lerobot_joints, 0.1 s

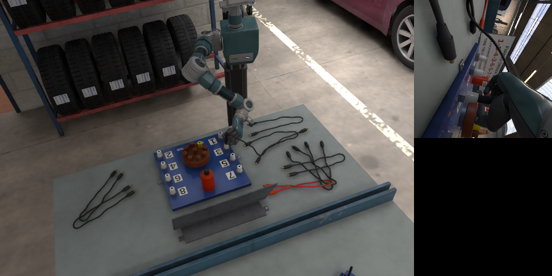R joints 99 14 -133 100 -154 96 -113, 620 -123 53, 36 -84 -41, 93 33 16, 14, tips 17 27 107, 17 67 108, 6 44 72, -10 40 64, -21 38 58. Torso joints 684. Base. Camera 1904 -150 1283, -73 -3 -68, 4 99 -9
{"j1.pos": 99.0, "j2.pos": 14.2, "j3.pos": -133.0, "j4.pos": 99.7, "j5.pos": -153.7, "j6.pos": 95.6, "j7.pos": -112.6, "grip.pos": 14, "thumb_x.pos": 16.7, "thumb_y.pos": 26.8, "thumb_z.pos": 106.6, "index_x.pos": 17.2, "index_y.pos": 67.1, "index_z.pos": 108.1, "middle_x.pos": 6.1, "middle_y.pos": 43.9, "middle_z.pos": 72.4, "ring_x.pos": -10.1, "ring_y.pos": 40.0, "ring_z.pos": 64.0, "little_x.pos": -21.3, "little_y.pos": 38.5, "little_z.pos": 57.7, "t1.pos": 684.3, "forward.pos": 0.0, "left.pos": 0.0, "turn_left.pos": 0.0}

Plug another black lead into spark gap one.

{"j1.pos": 99.5, "j2.pos": 12.6, "j3.pos": -131.8, "j4.pos": 100.2, "j5.pos": -152.2, "j6.pos": 97.2, "j7.pos": -113.0, "grip.pos": 15, "thumb_x.pos": 16.5, "thumb_y.pos": 26.2, "thumb_z.pos": 107.3, "index_x.pos": 17.0, "index_y.pos": 67.0, "index_z.pos": 108.0, "middle_x.pos": 6.1, "middle_y.pos": 43.8, "middle_z.pos": 74.4, "ring_x.pos": -10.1, "ring_y.pos": 40.0, "ring_z.pos": 65.5, "little_x.pos": -20.7, "little_y.pos": 38.6, "little_z.pos": 59.5, "t1.pos": 684.3, "forward.pos": 0.0, "left.pos": 0.0, "turn_left.pos": 0.0}
